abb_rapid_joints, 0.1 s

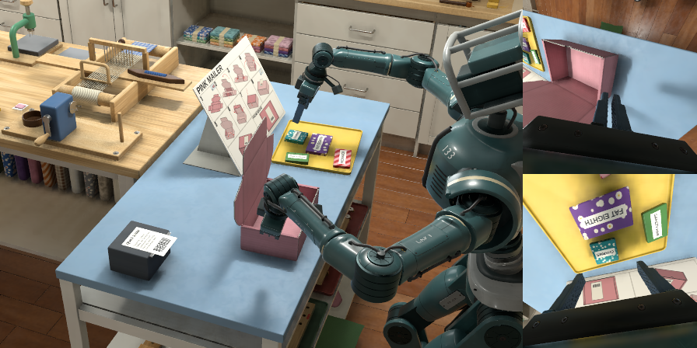R joints 83 61 -76 75 81 -81 16, 564 -446 111, 26 0 -97, 6 100 2, 93. L joints 94 59 -91 103 108 -66 37, 490 191 142, 15 -47 -87, 10 88 -46, 8. Torso joints 383. Base. Camera 195 1510 1199, 20 -81 -56, -97 -26 3
T_ROB_R: MoveAbsJ [82.5,61.4,-76.1,74.8,81.3,-81.3,16.1], vmax, fine, tool0;
T_ROB_R: g_MoveTo 92.8;
T_ROB_L: MoveAbsJ [94.2,58.7,-91.1,102.6,107.5,-65.8,37.3], vmax, fine, tool0;
T_ROB_L: g_MoveTo 8.3;
Set_torso [383.2];
Set_base [0.0,0.0,0.0];

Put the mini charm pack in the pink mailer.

T_ROB_R: MoveAbsJ [80.9,61.4,-76.3,73.8,80.5,-78.8,15.1], vmax, fine, tool0;
T_ROB_L: MoveAbsJ [93.4,60.4,-90.1,102.6,109.7,-65.5,34.7], vmax, fine, tool0;
T_ROB_L: g_MoveTo 9.2;
Set_base [-0.1,0.1,0.0];
